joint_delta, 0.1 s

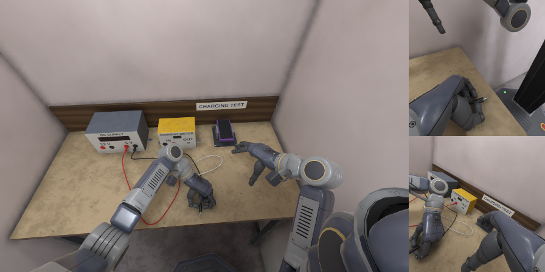R joints 21 -6 10 129 44 -89 -23, 381 -206 159, 16 35 -93, 96 17 23, 96, tips 15 -12 123, 21 106 124, 4 106 125, -13 107 122, -28 104 102. L joints -8 32 -32 58 61 -98 -60, 328 -50 0, -48 14 -87, 28 96 0, 5, tips 18 -32 106, 18 -62 108, 7 -44 74, -10 -40 66, -22 -39 59. Torso joints 615. Base. Camera 108 -17 673, 63 -13 -76, -21 -98 0

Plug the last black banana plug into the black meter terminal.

R500500500500500500500500 L501496499497498504495497t500499500i500505500m500500500r500500500l500499500 B500500500
